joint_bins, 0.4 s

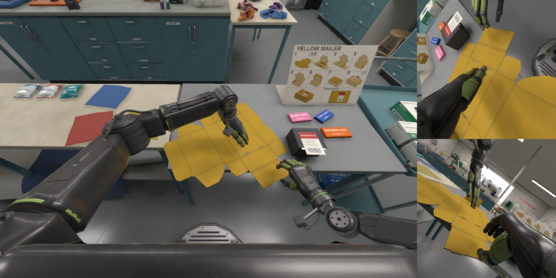R joints 10 84 -75 126 112 45 -50, 340 -285 859, 51 16 -84, 82 21 53, 39, tips 15 20 124, 21 74 125, 4 74 125, -12 75 122, -27 77 109. L joints 68 1 -79 68 67 -76 -26, 488 -71 887, 9 40 -91, -4 92 40, 29, tips 55 -104 75, 27 -143 97, 4 -153 102, -18 -145 97, -40 -122 85. Torso joints 470. Base. Head 0 54. Camera 96 -3 1429, 59 0 -81, 0 -100 0

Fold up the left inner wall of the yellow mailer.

128 128 128 128 128 128 128 105 128 128 128 128 128 128 128 128 128 128 128 128 128 128 128 137 107 108 102 160 125 76 78 128 128 128 128 128 128 128 128 128 128 128 128 128 128 128 128 128 128 128 128 128
